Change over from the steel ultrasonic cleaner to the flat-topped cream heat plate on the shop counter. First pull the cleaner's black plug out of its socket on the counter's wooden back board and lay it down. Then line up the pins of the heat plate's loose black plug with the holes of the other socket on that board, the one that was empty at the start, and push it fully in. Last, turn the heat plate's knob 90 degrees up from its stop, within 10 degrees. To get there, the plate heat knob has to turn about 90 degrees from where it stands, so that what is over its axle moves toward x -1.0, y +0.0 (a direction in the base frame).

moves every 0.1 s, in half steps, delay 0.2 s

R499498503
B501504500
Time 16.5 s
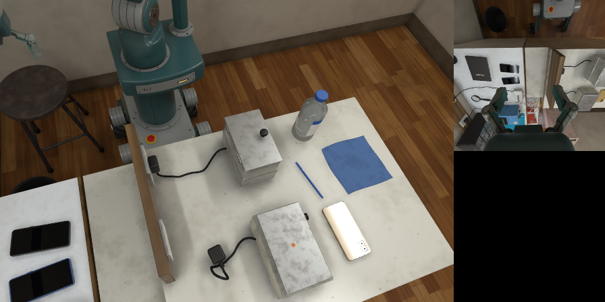C562 R413613352500600500593500537070

B503513499
B505527497
R511494504 B508540496
B510551496
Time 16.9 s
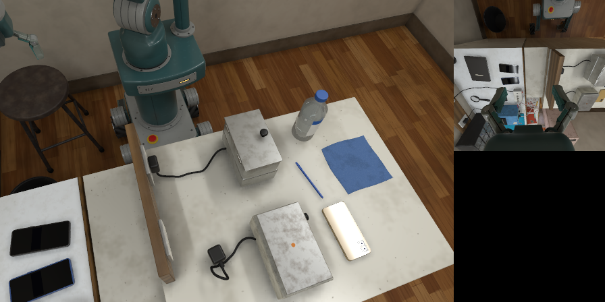C562 R418613353501600501593499537070

B512557495
B512560494
B512560494
B512557495
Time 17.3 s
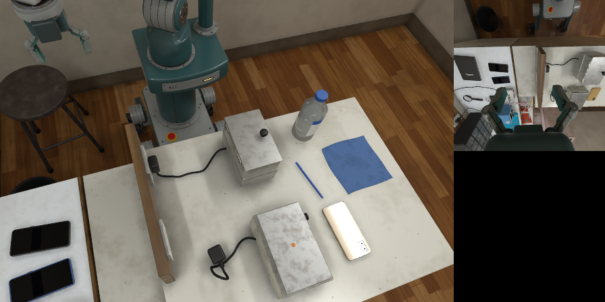C562 R441613358500600500594500535070

B511551495
B509543496
B506533497
B504521498
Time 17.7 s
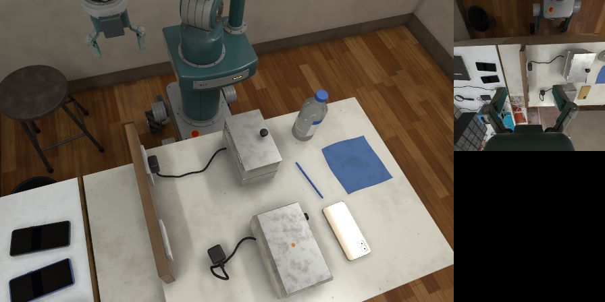C562 R463613362500600500594500534070

hold
hold
hold
hold
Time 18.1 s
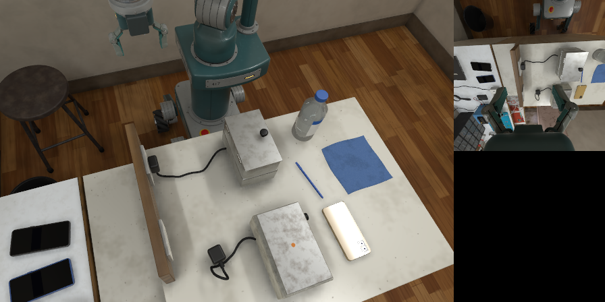C562 R467613363500600500594500534070

R503496503
hold
hold
hold
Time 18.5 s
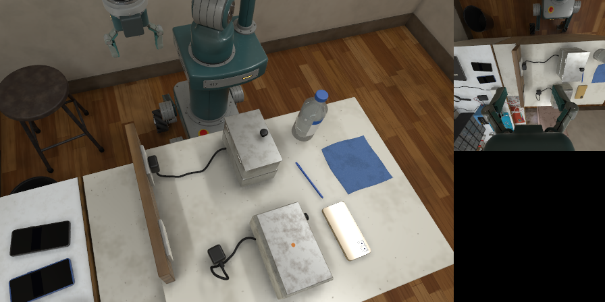C562 R466613363500600500594500534070

hold
R500498500498502501486
R501508497494506502500
R504520494489514505500
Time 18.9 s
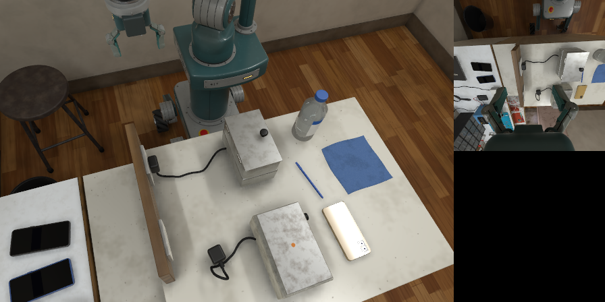C562 R467613362500600500594500533070

R509538485481526511500
R513556475471538515500
R515572470464550518500
R516580467459556520500
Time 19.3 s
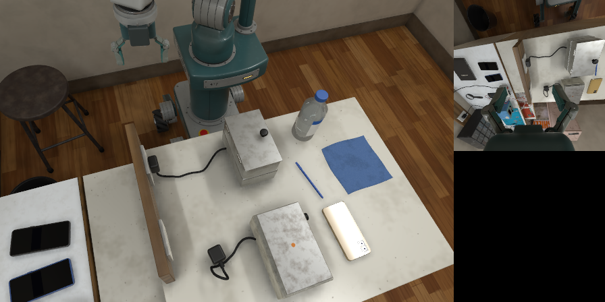C562 R468622359492599487598510514069

R517576469460552519500
R516568471464546518500
R513562475466544517500
R511560476469540513500
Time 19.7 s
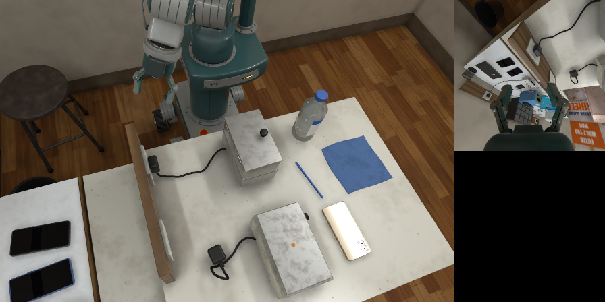C562 R472640351467588467592522467056

R512558477471538513500
R512556477471538515500
R511556480471538515500
R509556481471538515500
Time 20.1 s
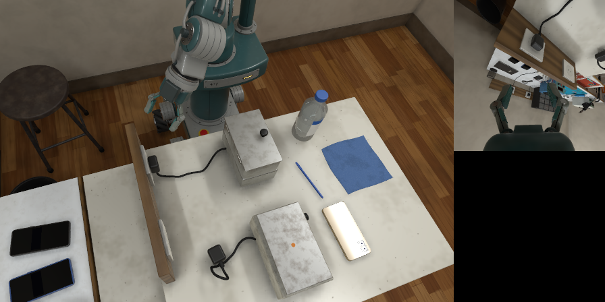C562 R475652346450577461578521441056

R506560484471538513500
R503570486467542514500
R499574492468542516500
R497568497473536514500
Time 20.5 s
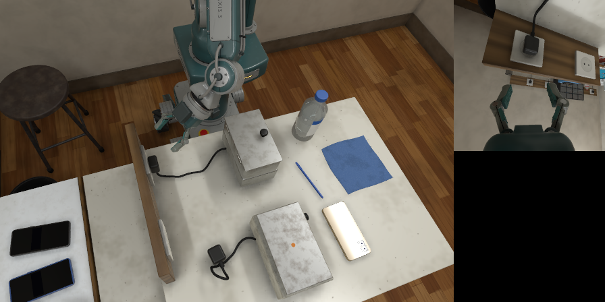C562 R476666342431563463555512417056

R496554500478528509500
R496536502485520506500
R496520502491512504500
hold
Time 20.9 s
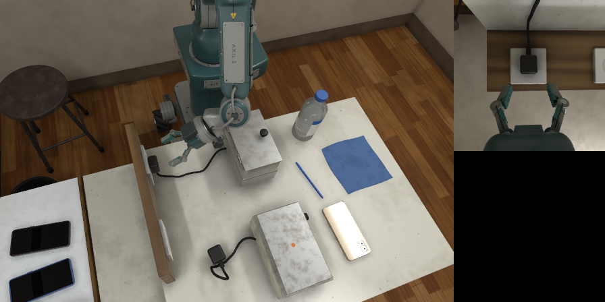C562 R476678342419551471535502406056

R499500503
hold
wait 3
R499494503
hold
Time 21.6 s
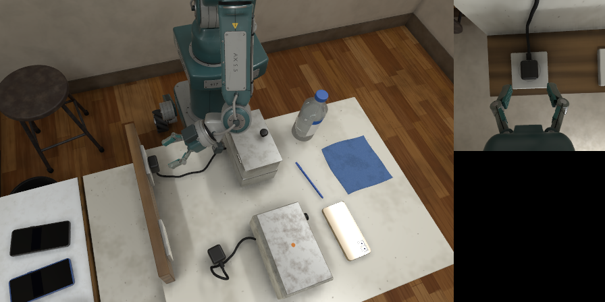C562 R476680342418550471533500406056

hold
hold
R488504498
R476514495
R466522491
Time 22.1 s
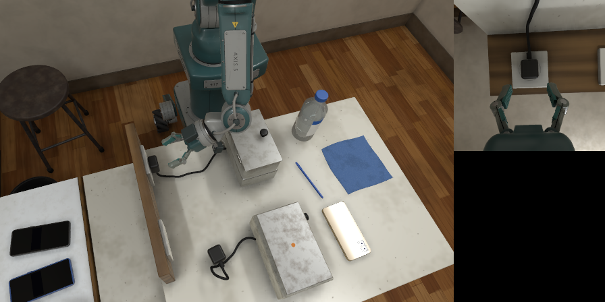C562 R475680342418550471533500406056

R460526489
R468520492
R479510496
R491502499
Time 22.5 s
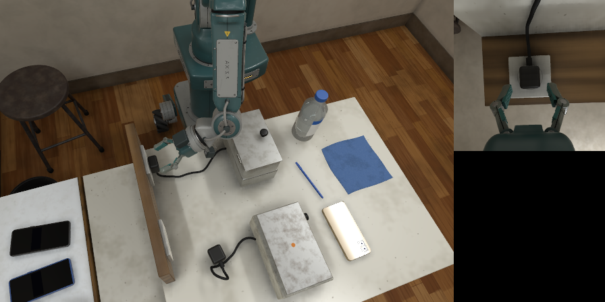C562 R468685339418550472533500406056

hold
hold
R498496501500502500460
R498496501500502500460
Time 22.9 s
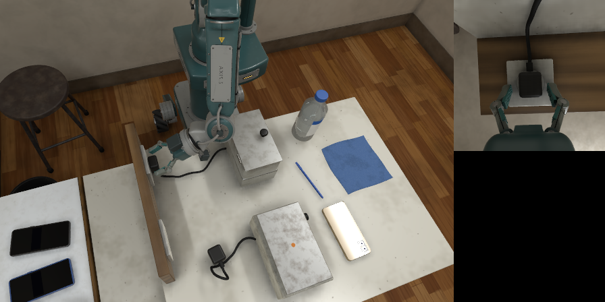C562 R467686339418550471533500406056

R498498501500500500460
R499498503500500500460
R497498503500500500490
R497498503499500498490
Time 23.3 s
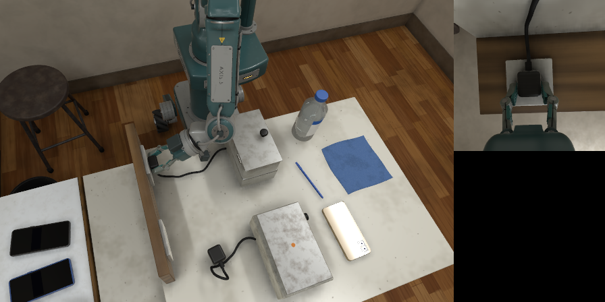C562 R467686338418550472533500406035

R497498503499500498490
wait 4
R502500506
R508500508
R517500510
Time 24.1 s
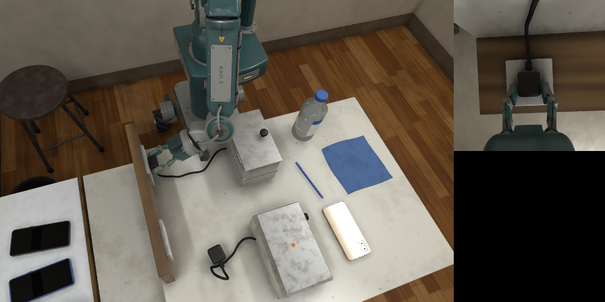C562 R467686338418550471533500406035

R525498513
R533498516
R538498516
R530498513
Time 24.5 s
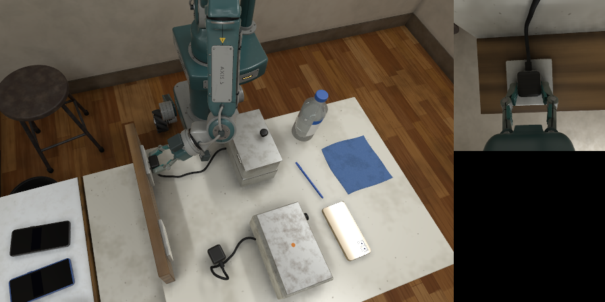C562 R468686339418550471533500406035

R517498508500500500500
R507498506
hold
R501498502
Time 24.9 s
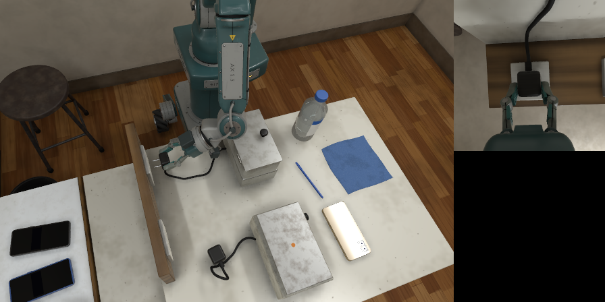C562 R474686341418550471533500406035

hold
R500498500502500499500
R501500497510496498500
R502502495524490496500
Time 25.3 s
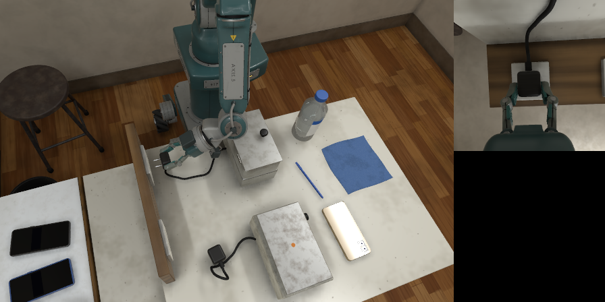C562 R474686341418550471533500406035

R503504492545484494500
R505506487561478491500
R506510484570474490500
R506510484572472491500
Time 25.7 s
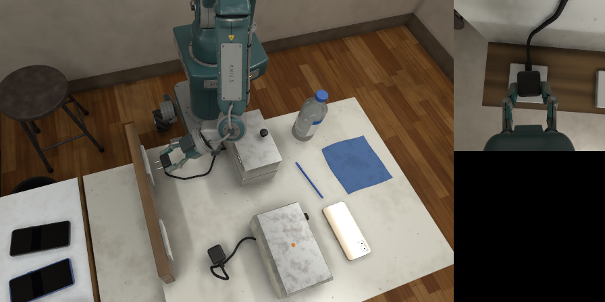C562 R475687340421558478541522412035

R506510484574470490500
R506510484576470489500
R507516480574472490500
R506522473572472491500
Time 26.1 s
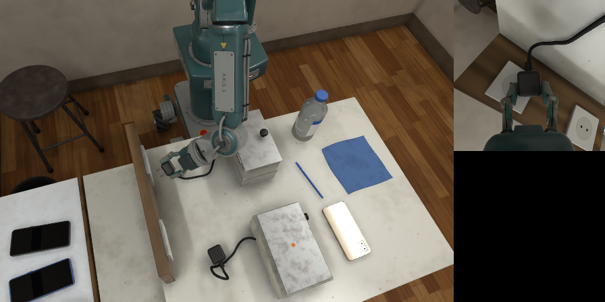C562 R476689336428569497559559446035

R506530469567474493500
R506532469559476494500
R505530476543482494500
R503524486527488497500
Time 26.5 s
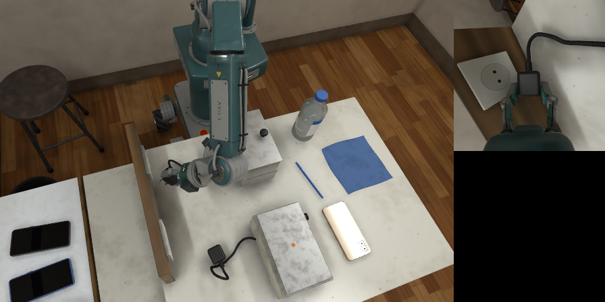C562 R478695329430569520569572494035

R501514493513494499500
R502506499504498498515
R501502502
hold
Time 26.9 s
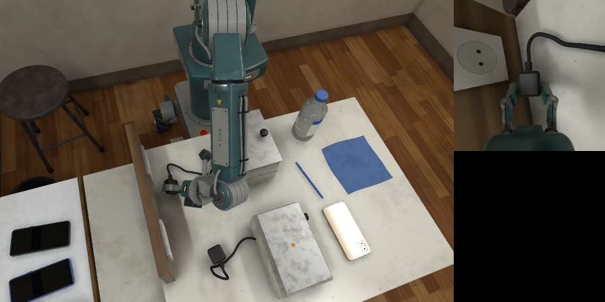C562 R479701326430566527571570512035

hold
hold
hold
hold
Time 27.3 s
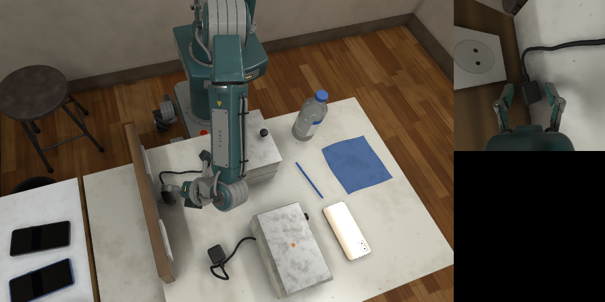C562 R479701326430566527571570512050

R503484501
R508470499
R517452495499504498500
R525440492500512496504
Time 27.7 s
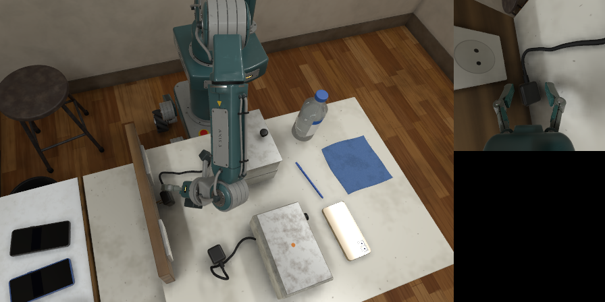C562 R479699326430566527571570512050

R532442488498530486500
R535456485498548475500
R536470482497564467500
R540478481494574461500
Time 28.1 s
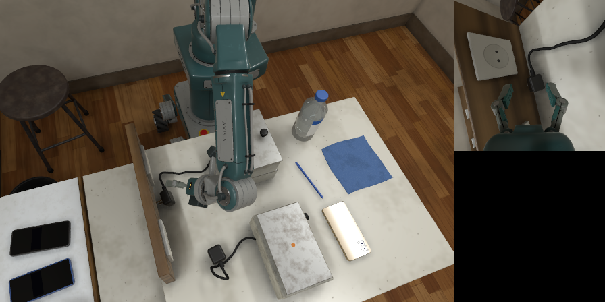C562 R485688324441572536577564499054

R541482480489578459500
R541482478483580461500
R540484476478582464500
R540484476475582467500
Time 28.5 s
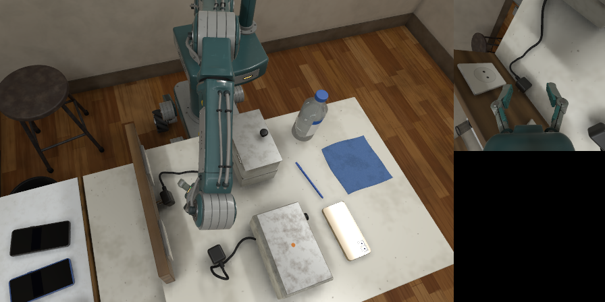C562 R494684319488585551579540453054

R539484474474584474500
R538484473472586481500
R537486471475586487500
R535488470479588492500
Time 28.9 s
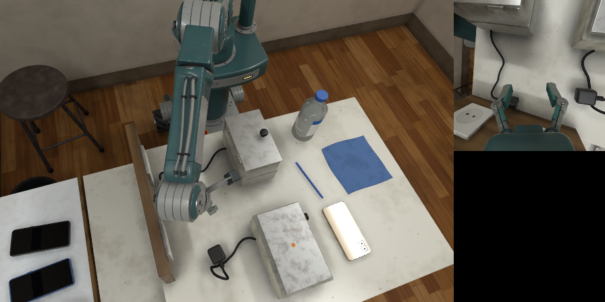C562 R503681313532591528542513410054

R533492471487590495500
R533492471493592499500
R532494469496592500500
R530496469497590499500
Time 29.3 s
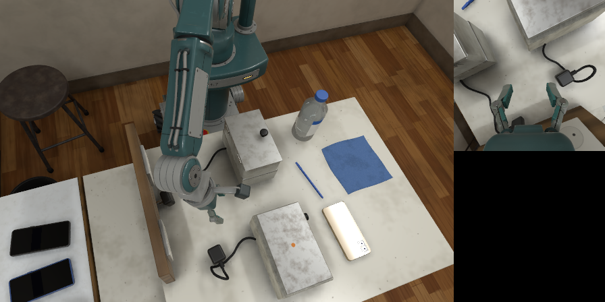C562 R511679307543590491479501402054

R528498473498586501500
R526498474498580501500
R520498481497562499500
R512498488497542499500
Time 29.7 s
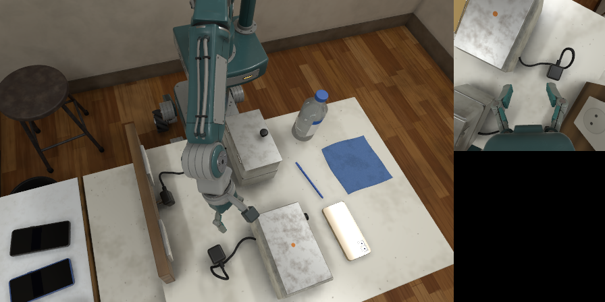C562 R518679300528590467424500435054

R504500494498522501500
R498504496
hold
hold
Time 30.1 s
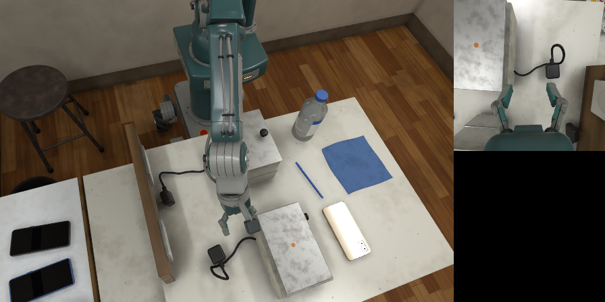C562 R520679297518589459409499458054

hold
R488508492502498499496
R473520483
R460532472503498501500
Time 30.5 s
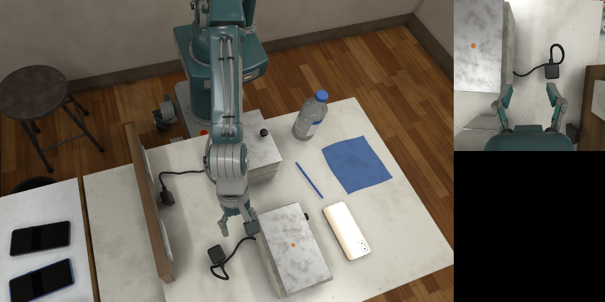C562 R520680297518589459410499457054

R452540464503496501500
R453548466
R461550475502498499500
R477550486
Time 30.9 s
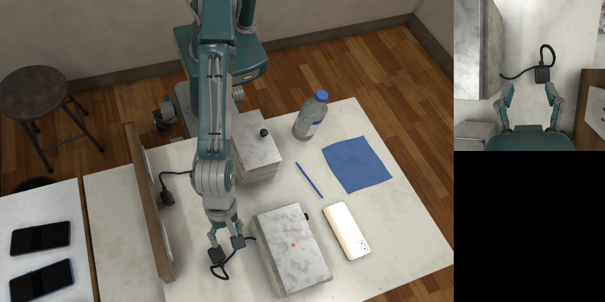C562 R511688290519591462411500455050

R492550497
R501536502
R501520502
R501506502
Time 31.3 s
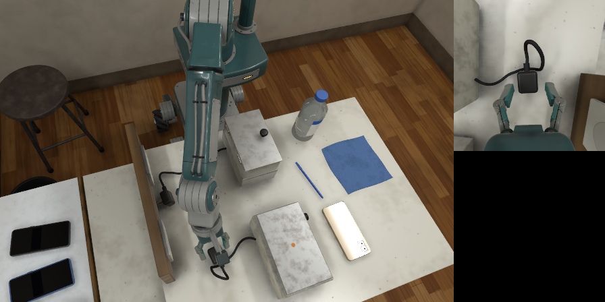C562 R507700287520591463411501455050

hold
hold
R499496503500500500460
R499496503500500500460
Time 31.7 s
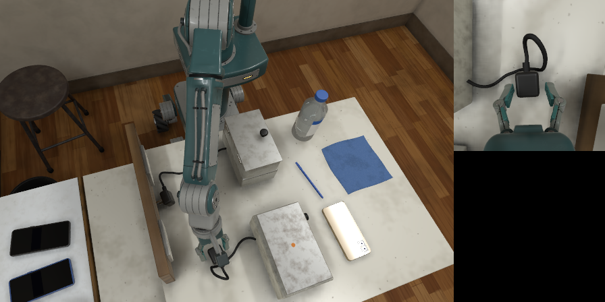C562 R507702287520591463411501455050

R499496503500500500460
R501498502500500500464
hold
hold
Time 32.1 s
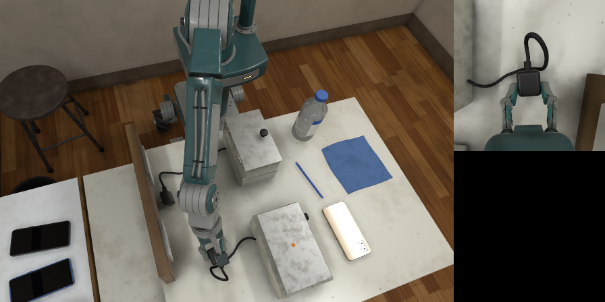C562 R507701287520591463411501455035

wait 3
R498490501501498502500
R499482503503494503500
R495468504512486508500
R490458507519478514500
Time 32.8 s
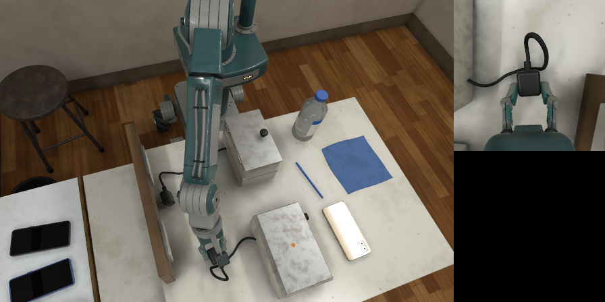C562 R507700287519591464412500453035

R481450512529466522500
R476446515536458532500
R472448516539452540500
R471454519539448544500
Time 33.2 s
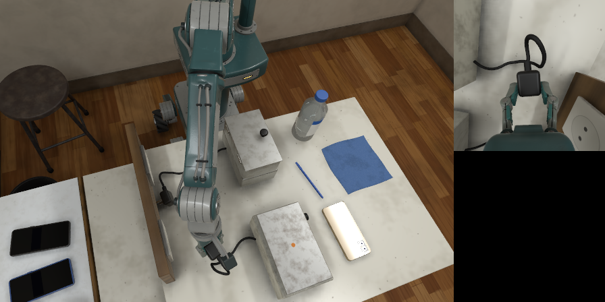C562 R503691289509599487426498433035

R470464517537446550500
R471470515532446554500
R476480515526446556500
R479484511520446557500
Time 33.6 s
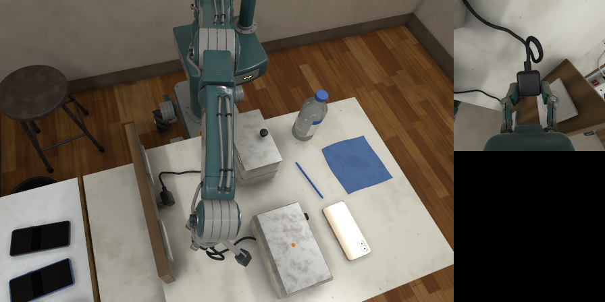C562 R497683292474596509458497409035

R481490511514448557500
R483496507507448558500
R487502506502450556500
R491506504498454551500
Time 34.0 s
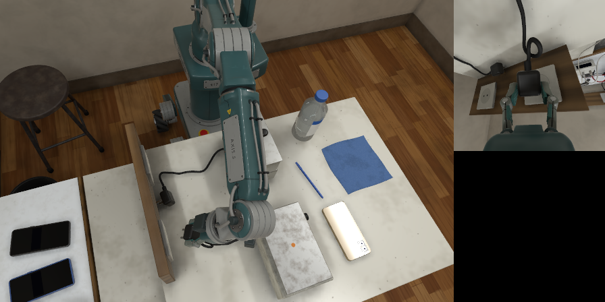C562 R493682294435576501496498400035

R493506503497460543500
R494506502496466537500
R494506502496476526500
R494504502498484516500
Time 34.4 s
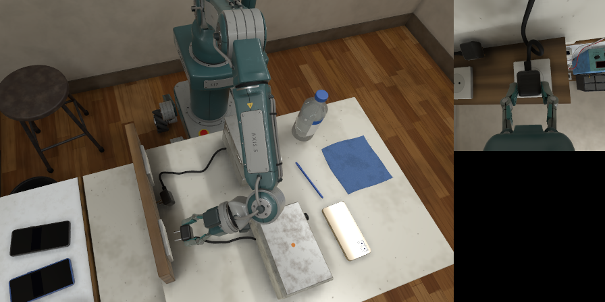C562 R491684294417551477526499404035

R494498502499492509500
R494496501
hold
R494498501
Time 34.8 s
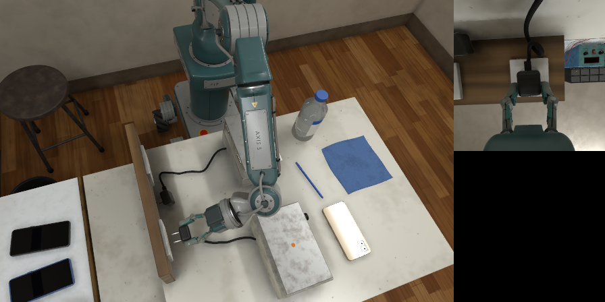C562 R490685294415544470534500406035

R496498502
hold
hold
R494498501
R491498499
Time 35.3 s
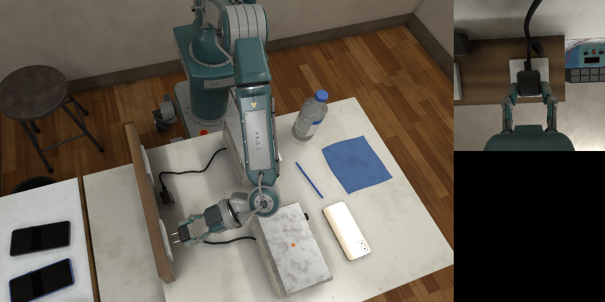C562 R490685294415544470533500406035

R488500498
R488500498
R486498497
R486496497499502503500
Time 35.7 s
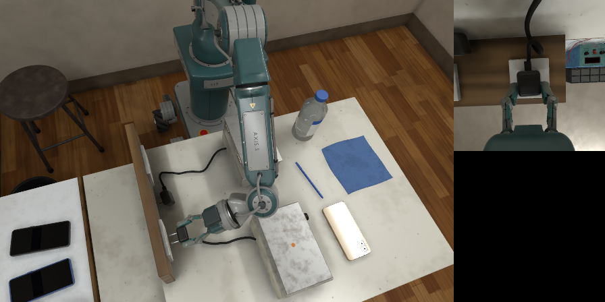C562 R489685293415544470533500406035

R487496499
R484498498
R484498498500500500500
R483500496
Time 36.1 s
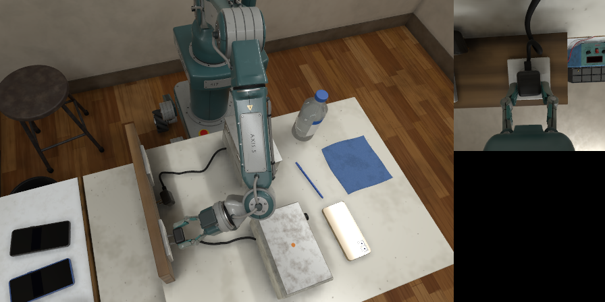C562 R487685292415543470533500406035

R479500496
R476500495
R476500495
R476500495
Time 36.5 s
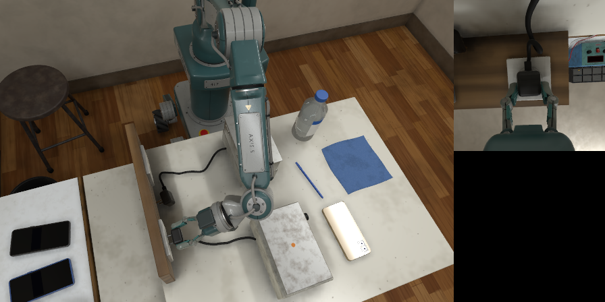C562 R485685292415544470533499405035

R471500493
R468500492
R468500492
R468500492
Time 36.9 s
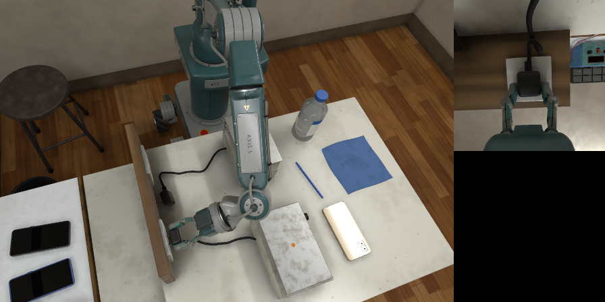C562 R484685292415544471532500405036

R468500492
R471500493
R473500492
hold
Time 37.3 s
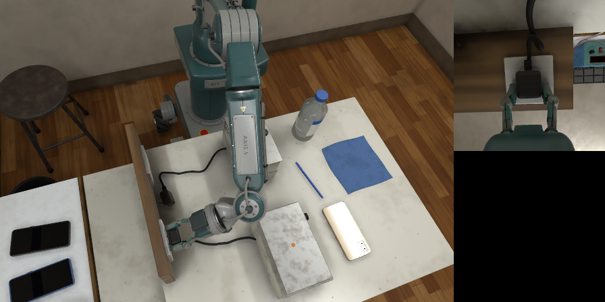C562 R482685291415544471533500406036

R496498502500500500500
hold
hold
hold
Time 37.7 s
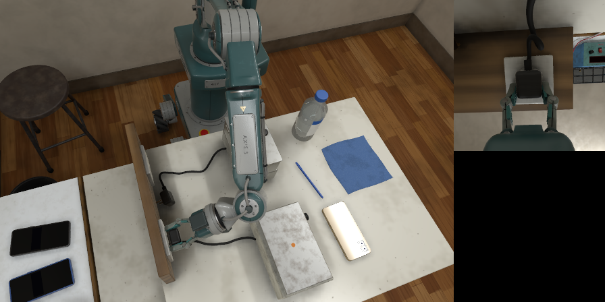C562 R482685291415544470533500406035

hold
hold
R491500499
R487500499
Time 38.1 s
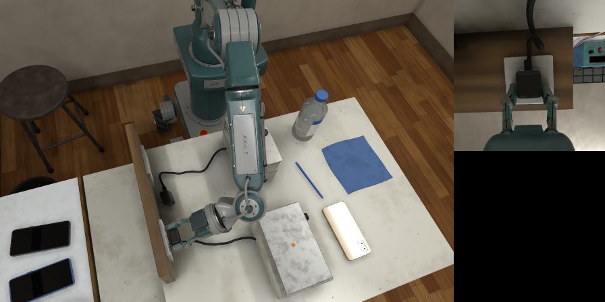C562 R482685291415544470533500406035

R481500497
R479500496
R475500493
R473500494
